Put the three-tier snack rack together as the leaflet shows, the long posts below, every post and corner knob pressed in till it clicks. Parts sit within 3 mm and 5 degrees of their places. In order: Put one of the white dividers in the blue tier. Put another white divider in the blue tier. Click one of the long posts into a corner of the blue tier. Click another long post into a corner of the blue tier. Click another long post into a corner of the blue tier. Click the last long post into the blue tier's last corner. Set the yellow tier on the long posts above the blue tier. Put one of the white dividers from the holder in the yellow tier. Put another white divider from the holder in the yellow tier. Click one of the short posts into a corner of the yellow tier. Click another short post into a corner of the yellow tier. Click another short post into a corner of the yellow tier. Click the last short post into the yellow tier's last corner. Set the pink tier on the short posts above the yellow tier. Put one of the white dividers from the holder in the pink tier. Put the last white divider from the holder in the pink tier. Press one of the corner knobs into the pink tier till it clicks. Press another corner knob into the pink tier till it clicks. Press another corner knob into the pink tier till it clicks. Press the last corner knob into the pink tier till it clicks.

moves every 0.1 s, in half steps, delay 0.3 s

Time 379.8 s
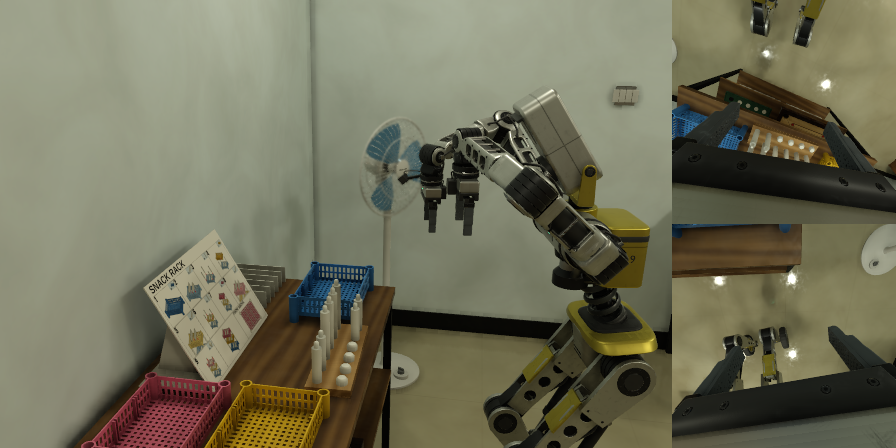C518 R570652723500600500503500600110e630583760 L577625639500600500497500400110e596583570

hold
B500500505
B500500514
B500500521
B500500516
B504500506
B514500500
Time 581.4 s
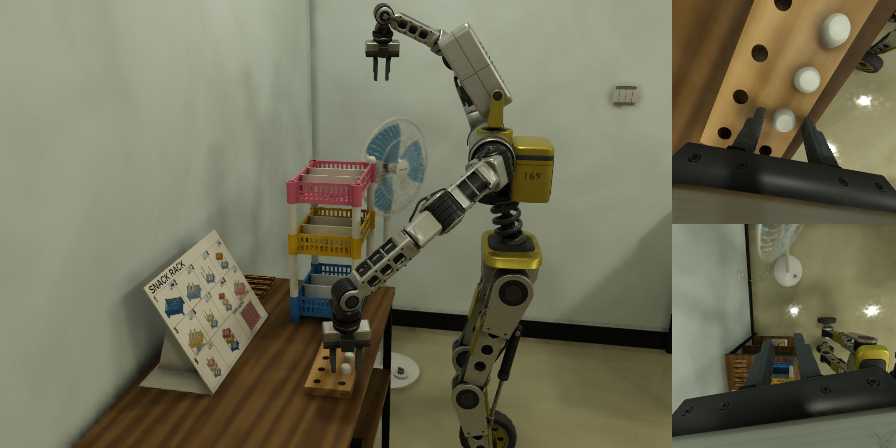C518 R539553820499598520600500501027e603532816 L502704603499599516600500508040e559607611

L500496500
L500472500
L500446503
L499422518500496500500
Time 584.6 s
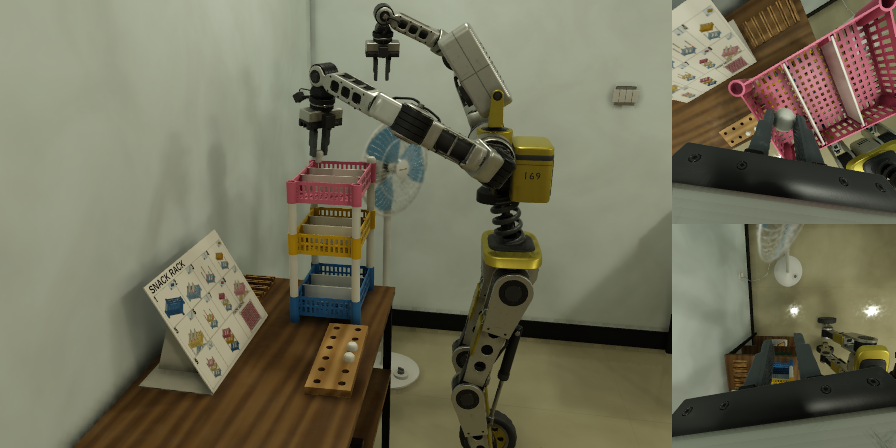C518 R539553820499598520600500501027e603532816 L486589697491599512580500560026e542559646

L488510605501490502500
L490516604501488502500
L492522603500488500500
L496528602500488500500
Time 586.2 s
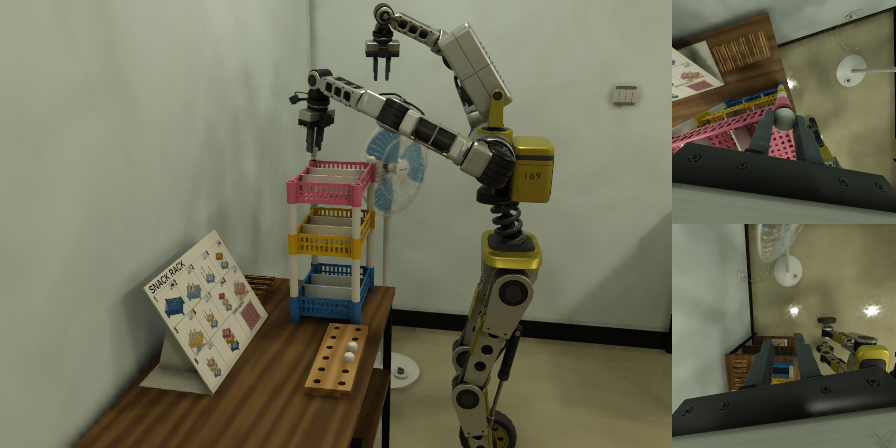C518 R539553820499598520600500501027e603532816 L482599745489599510567500574026e538563691

L499526498
L500526500
L500524500
hold
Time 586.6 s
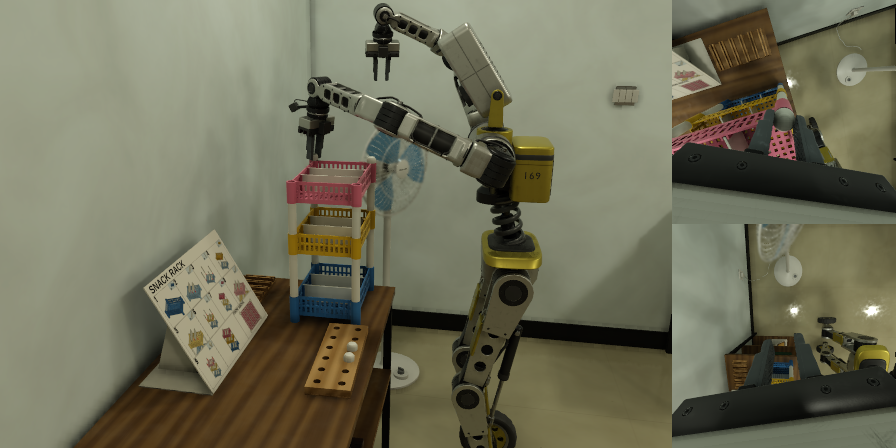C518 R539553820499598520600500501027e603532816 L482604745489599511567500574026e536565688

hold
hold
L499510498
L499502498498500497522
L500500500
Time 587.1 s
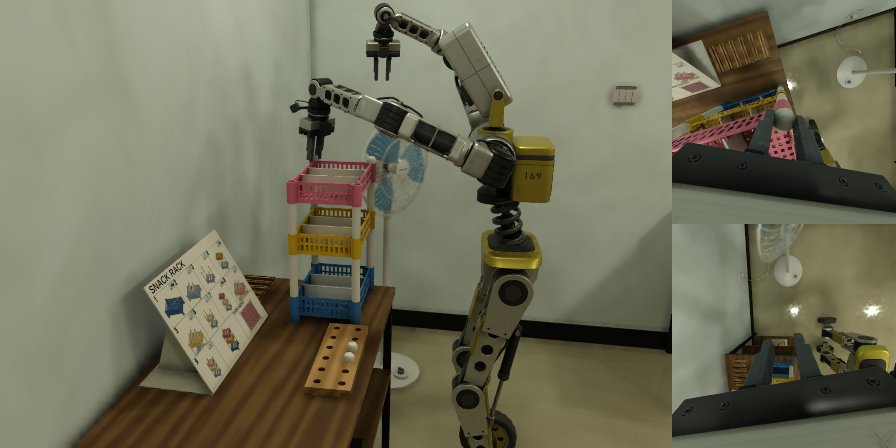C518 R540553820499598520600501501027e603532816 L482604745488599511567500574026e536565687

L500498500
hold
L500494500
L500474500
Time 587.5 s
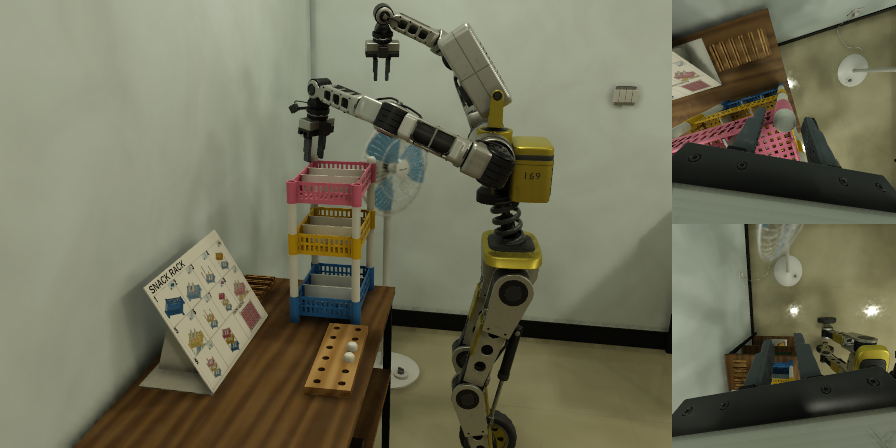C518 R539553820500598520600500501027e603532816 L482605745489599510567500574048e536565689

L501452494
L505446461
L507452421499500498500
L506464397
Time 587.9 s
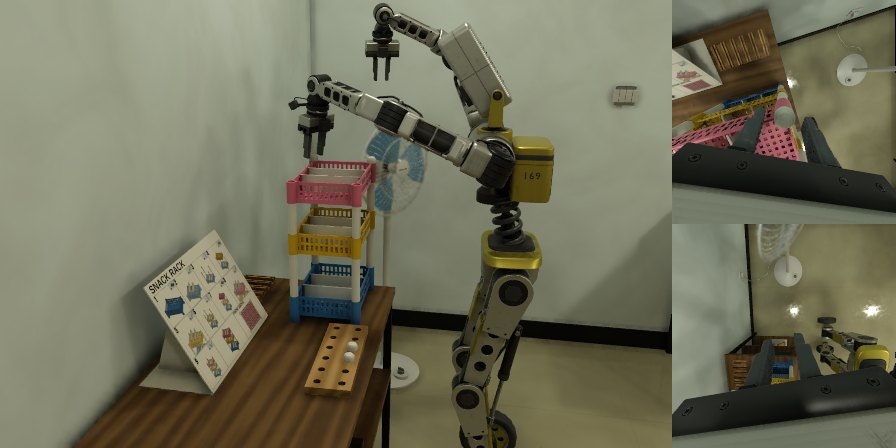C518 R539553820500598520600500501027e603532816 L482599745489599510567500574048e538563691

L506478394498500497500
L506490394
L505496392e512492405
L504502391498500497500e518496412
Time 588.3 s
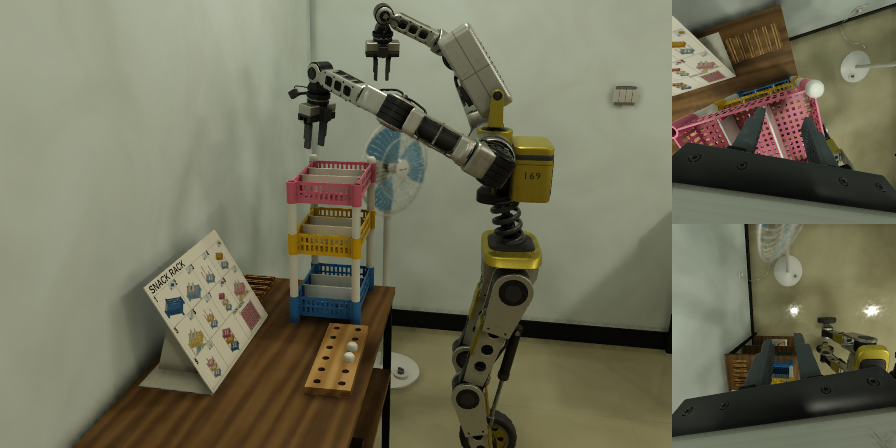C518 R539553820499598520600500501027e603532816 L483591725490599509567500574048e537558671

L506506391
L509512394498498497500
L510514393
L512516395498500497500
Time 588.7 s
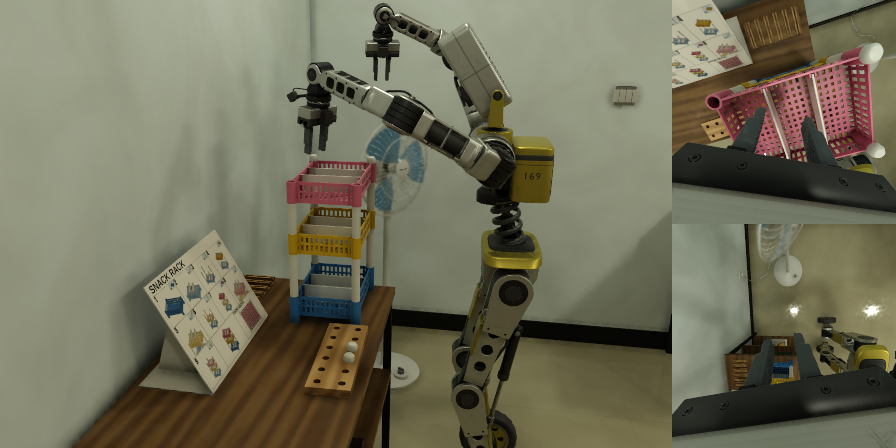C518 R539553820499598520600500501027e603532816 L484591701491599508567500574048e541558651

L516522396
L518532400
L519542404498500497500
L520554411
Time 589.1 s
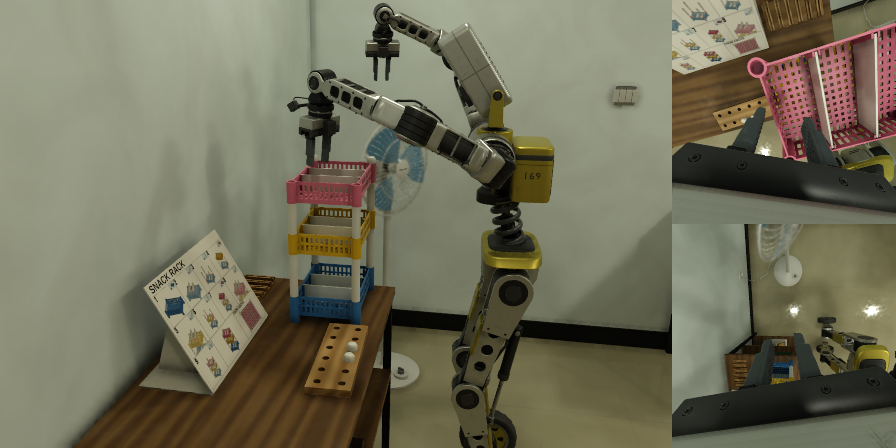C518 R539553820499598520600500501027e603532816 L487595677493600507567500575048e546562633

L520566418498498497500e539534442
L521574426
L520578431499500498500
L518586438498500497500
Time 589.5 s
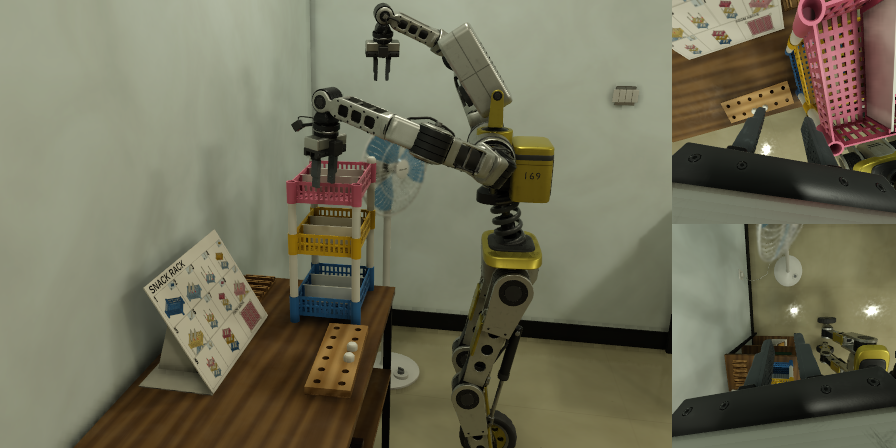C518 R539553820500598520600500501027e603532816 L491607657494600505566500575048e554570619

L517590444
L518592448
L517592451499498498500
L516594452498498497500
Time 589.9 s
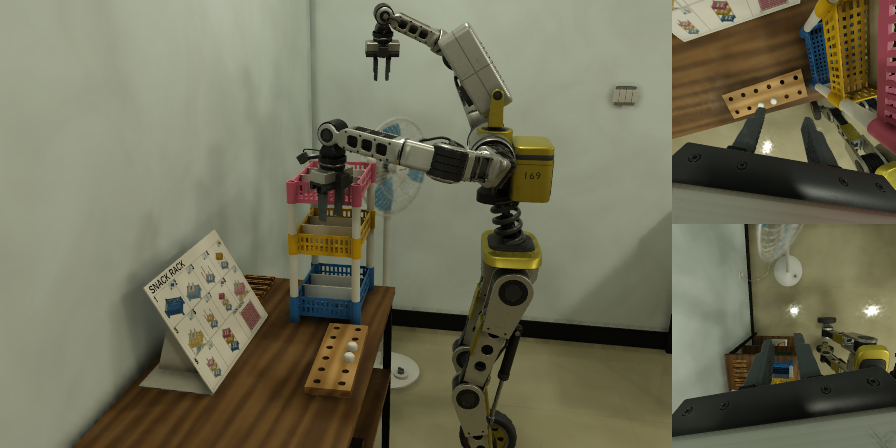C518 R539553820499598520600500501027e603532816 L495625643496600504566500575048e562580610

L516598455
L515598458497500500500
L515598461497500500500
L513598462499500498500e506512498
